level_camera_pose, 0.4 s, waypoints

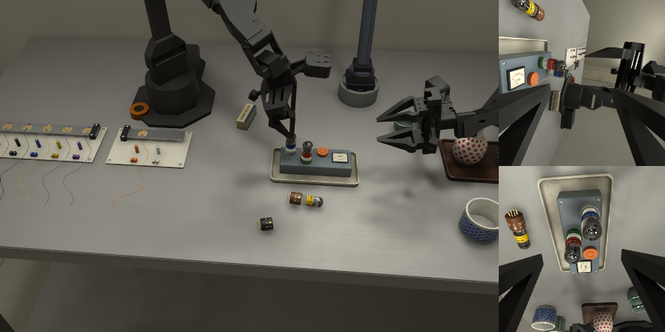R 76 658 759, 35 94 -4, 10 0 100, 66. L 253 643 723, -98 18 5, -19 -98 -5, 53. Camera 786, -1 72 70, 100 2 0
R519665440535594496510500600066 L563661431402518505481402495053

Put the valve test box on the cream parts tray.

R518663440534594496509500600066
